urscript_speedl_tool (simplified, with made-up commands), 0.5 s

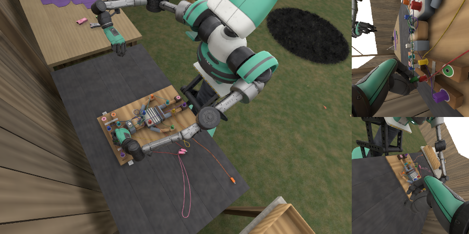R -233 704 749, -11 98 -17, 83 0 -56, 11, tips 22 31 124, 21 63 126, 5 50 120, -9 33 67, -20 34 60. L -211 856 298, -71 71 -2, 4 1 -100, 3, tips 21 -32 125, 20 -57 126, 5 -43 115, -9 -33 67, -20 -34 60. Base. Camera 928, 11 88 46, 99 -12 0

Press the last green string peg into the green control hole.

right: speedl(in_tool([0.000, 0.000, 0.000, 0.00, 0.00, 0.00]), a=5)
right: rq_move(225)
right: set_thumb([0.000, 0.000, 0.000])
right: set_index([0.000, 0.000, 0.000])
right: set_middle([0.000, 0.000, 0.000])
right: set_ring([0.000, 0.000, 0.000])
right: set_little([0.000, 0.000, 0.000])
left: speedl(in_tool([0.000, 0.001, 0.001, 0.00, 0.00, 0.00]), a=5)
left: rq_move(254)
left: set_thumb([0.002, -0.009, 0.000])
left: set_index([0.000, 0.000, 0.000])
left: set_middle([0.000, 0.000, 0.001])
left: set_ring([0.000, 0.000, 0.000])
left: set_little([0.000, 0.000, 0.000])
set_base([0.000, 0.000, 0.000])
